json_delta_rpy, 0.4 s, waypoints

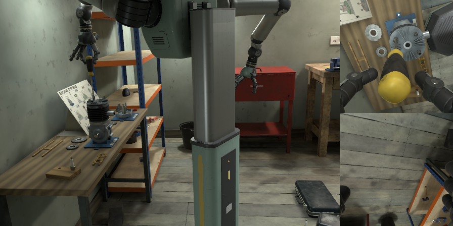R 94 -634 202, 26 5 -96, 62 76 21, 117, tips 0 -68 145, 23 67 147, 0 67 147, -23 67 147. L 592 75 440, 0 0 -100, -97 -24 0, 45, tips 0 32 145, 23 -102 129, 0 -31 146, -23 -102 129. Base. Camera -784 1033 596, 64 -72 -27, -76 -65 -5

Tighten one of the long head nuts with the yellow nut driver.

{"right": {"position": {"x": -0.1, "y": -0.3, "z": -0.4}, "thumb": {"thumb_x": 0.0, "thumb_y": -0.9, "thumb_z": 0.0}, "index": {"index_x": 0.0, "index_y": -0.7, "index_z": 0.0}, "middle": {"middle_x": 0.0, "middle_y": -0.2, "middle_z": 0.4}, "ring": {"ring_x": 0.0, "ring_y": -0.9, "ring_z": 0.0}}, "left": {"position": {"x": 0.4, "y": -0.3, "z": 0.1}, "rotation": {"roll": 0.0, "pitch": 0.1, "yaw": 1.9}, "grip": 0.34, "thumb": {"thumb_x": 0.0, "thumb_y": -1.0, "thumb_z": 0.0}, "index": {"index_x": 0.0, "index_y": -0.1, "index_z": -0.1}, "middle": {"middle_x": 0.0, "middle_y": 2.0, "middle_z": 0.0}, "ring": {"ring_x": 0.0, "ring_y": 0.5, "ring_z": 0.8}}}
